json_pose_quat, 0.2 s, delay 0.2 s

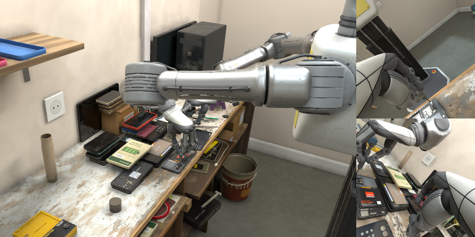R 529 -111 88, 29 30 -91, 64 64 42, 12, tips 16 31 122, 18 71 124, 7 47 80, -11 44 71. L 469 83 85, -10 6 -99, 99 -12 -10, 1, tips 17 -43 133, 26 -59 136, 6 -60 135, -11 -65 130. Camera 80 967 710, 37 -81 -46, -90 -44 5
{"right": {"position": [0.529, -0.111, 0.088], "rotation": [0.080, 0.375, 0.902, 0.201], "gripper": 0.012, "thumb": [0.016, 0.031, 0.122], "index": [0.018, 0.071, 0.124], "middle": [0.007, 0.047, 0.080], "ring": [-0.011, 0.044, 0.071]}, "left": {"position": [0.469, 0.083, 0.085], "rotation": [0.055, -0.748, -0.661, 0.016], "gripper": 0.001, "thumb": [0.017, -0.043, 0.133], "index": [0.026, -0.059, 0.136], "middle": [0.006, -0.060, 0.135], "ring": [-0.011, -0.065, 0.130]}}

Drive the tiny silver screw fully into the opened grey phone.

{"right": {"position": [0.529, -0.111, 0.087], "thumb": [0.017, 0.031, 0.122], "index": [0.018, 0.070, 0.124], "ring": [-0.010, 0.044, 0.071]}, "left": {"position": [0.470, 0.084, 0.084], "rotation": [0.049, -0.670, -0.741, 0.023], "gripper": 0.000, "thumb": [0.020, -0.056, 0.129], "index": [0.023, -0.048, 0.131], "middle": [0.006, -0.057, 0.134]}}
